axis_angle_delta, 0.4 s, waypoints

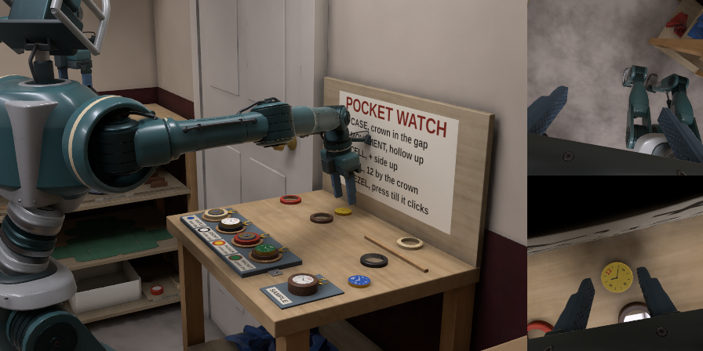R 666 -266 46, 17 -5 -98, -30 -95 0, 53. L 264 322 289, 0 0 -100, 0 -100 0, 110. Base. Camera -551 -1231 564, 67 69 -29, 72 -70 -1

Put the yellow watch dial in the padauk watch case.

right position: -0.1 0.0 -2.9
left position: 0.0 0.0 0.0
